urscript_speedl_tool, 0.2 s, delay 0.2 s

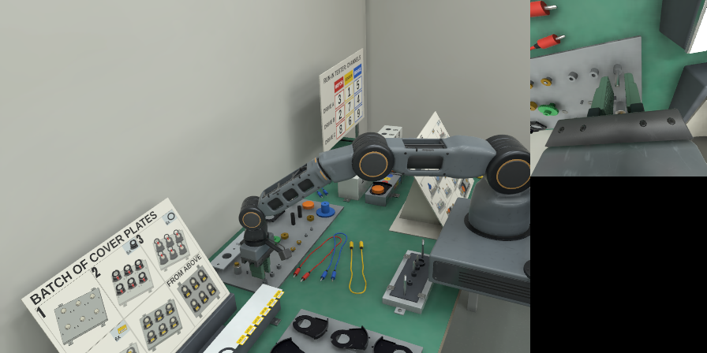R -100 825 1094, 0 100 0, -51 0 -86, 21. Base. Camera 878, -5 44 90, 99 11 0

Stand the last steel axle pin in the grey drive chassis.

speedl(in_tool([0.000, 0.000, 0.003, 0.00, 0.00, 0.00]), a=5)
rq_move(255)
set_base([0.000, 0.000, 0.00])
